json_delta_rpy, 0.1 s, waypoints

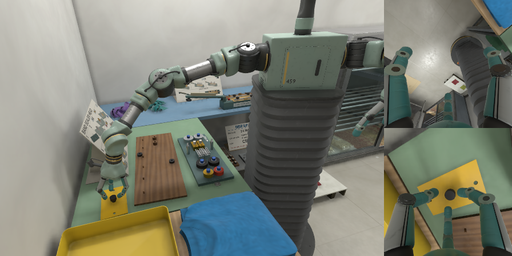R 369 -760 51, 12 -20 -97, -83 51 -21, 43, tips 0 -30 147, 26 15 147, -26 15 147. L 435 122 360, 0 0 -100, 0 -100 0, 142, tips 0 82 147, 71 -41 147, -71 -41 147. Base. Camera 1013 -368 674, -89 -8 -46, -7 100 -4

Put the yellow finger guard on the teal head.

{"right": {"position": {"x": 0.3, "y": -0.7, "z": -4.2}, "rotation": {"roll": -0.2, "pitch": 0.0, "yaw": -0.1}, "thumb": {"thumb_x": 0.0, "thumb_y": 0.8, "thumb_z": -0.2}, "index": {"index_x": -0.5, "index_y": 0.5, "index_z": 0.1}, "middle": {"middle_x": 0.4, "middle_y": 0.1, "middle_z": -0.4}}, "left": {"position": {"x": 0.3, "y": -0.3, "z": -0.1}, "rotation": {"roll": 0.0, "pitch": -0.1, "yaw": 0.0}}, "base": {"forward": -0.2, "left": 0.0, "turn_left": 0.0}}
